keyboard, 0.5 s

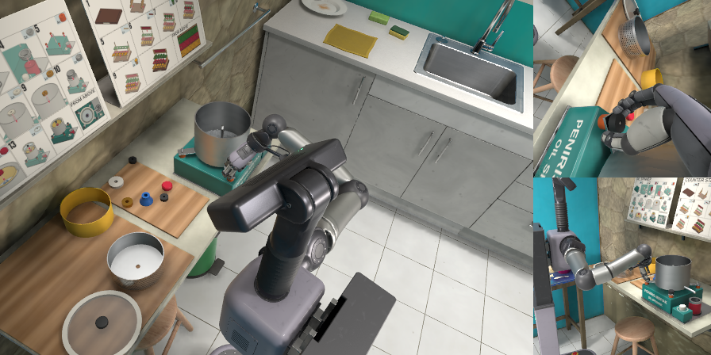R 44 898 823, -17 96 24, -75 4 -67, 29, tips 13 20 104, 20 59 105, 6 64 106, -8 34 56. Base. Camera 1020, 12 74 67, 99 -16 0

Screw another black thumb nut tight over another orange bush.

> d16 f1 s33 x3 index 0 -1 1
